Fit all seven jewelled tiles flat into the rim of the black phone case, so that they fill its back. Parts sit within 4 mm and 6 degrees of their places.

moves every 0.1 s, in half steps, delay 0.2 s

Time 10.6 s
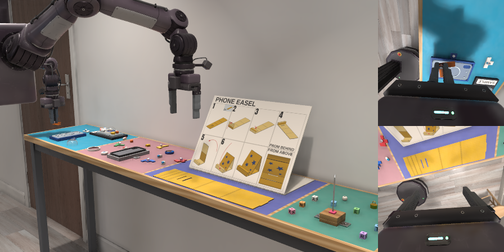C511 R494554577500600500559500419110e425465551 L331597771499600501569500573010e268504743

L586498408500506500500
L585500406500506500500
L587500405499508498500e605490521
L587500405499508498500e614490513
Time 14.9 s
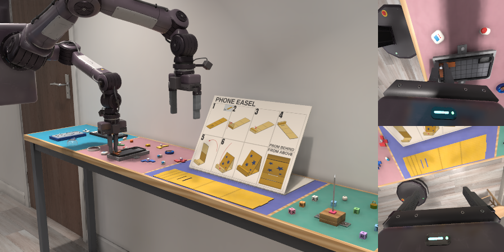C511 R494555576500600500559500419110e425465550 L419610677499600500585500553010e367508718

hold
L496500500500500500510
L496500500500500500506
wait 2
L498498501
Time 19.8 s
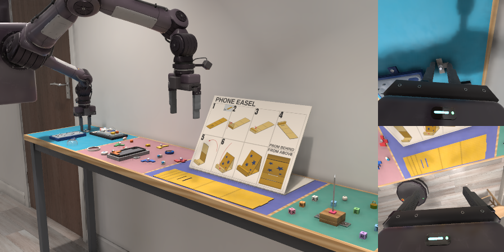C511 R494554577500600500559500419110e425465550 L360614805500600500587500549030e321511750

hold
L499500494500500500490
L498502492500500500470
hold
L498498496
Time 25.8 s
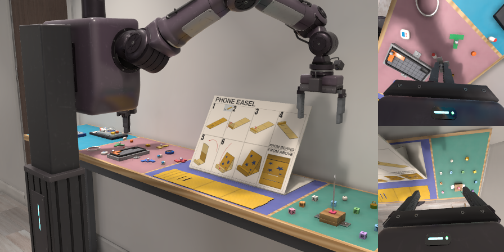C511 R592554550500600500570500429110e527465514 L429598714500600500522500598010e363503692

hold
hold
hold
hold
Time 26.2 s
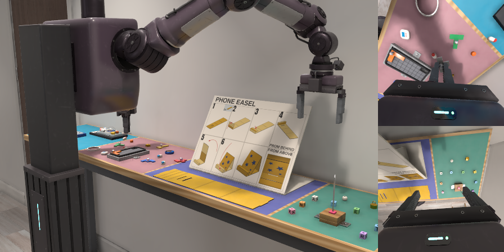C511 R592555550500600500570500429110e527465514 L429598714500600500522500598010e363503692

hold
L499498485500492500500
L499498464500484500500
L501498438500474500500
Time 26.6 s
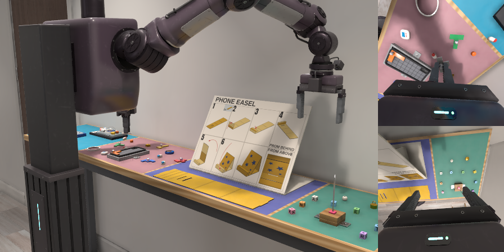C511 R592554550500600500570500429110e527465514 L429598713500600500521500598010e363503692

L500498416500462500500
L499498398500452500500
L501500388497448499500
L502500394497452499500
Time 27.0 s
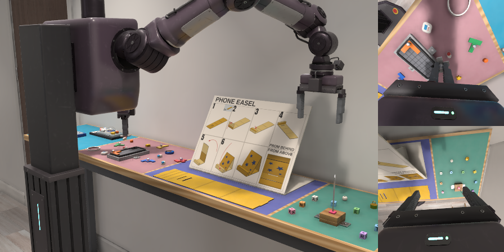C511 R592554549500600500570500429110e527465514 L429598698500600501497499600010e360504691

L501500410500458500500
L500508432500468500500
L499518453497476499500e522504506
L498530471497486499500
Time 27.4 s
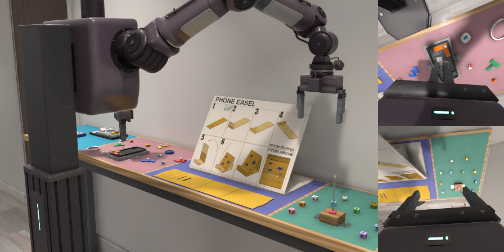C511 R592555549500600500570500429110e528465514 L430598676500600501464499593010e361505691

L497534490
L496532497500498500500
L498526501
L498518501
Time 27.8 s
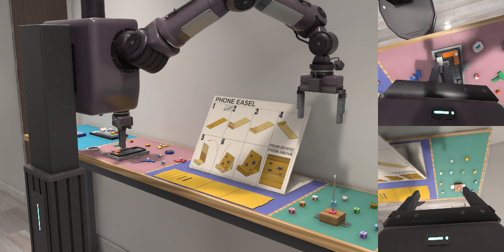C511 R592555549500600500570500429110e527465514 L430604671500600500455500589010e364507692

L497510499
L497504499
hold
hold
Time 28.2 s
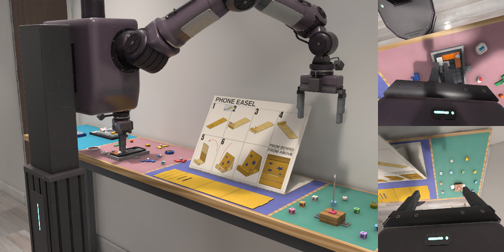C511 R592555549500600500570500429110e527465514 L429608671500600500455500589010e365509693

L500502500
L500504500
L497506499500502500500
L497506499
L497506499
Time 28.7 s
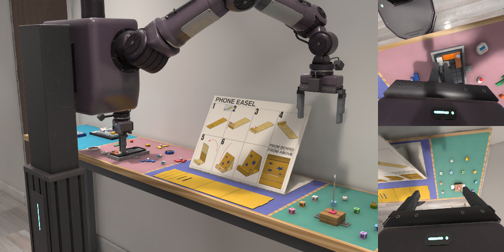C511 R592555549500600500570500429110e527465514 L430609671500600500455500589010e366509693

L497506499
hold
hold
L497500499500500500510
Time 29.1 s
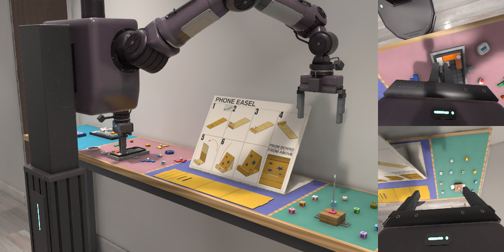C511 R592555549500600500570500429110e527465514 L430610671500600500456500590010e366509693

L497500499500500500506
hold
hold
hold
hold
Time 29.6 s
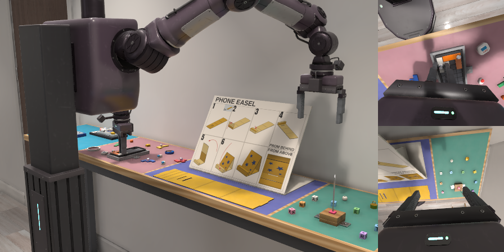C511 R592555549500600500570500429110e527465514 L430610671500600500456500590020e366509693

hold
hold
L498496501
L497482499
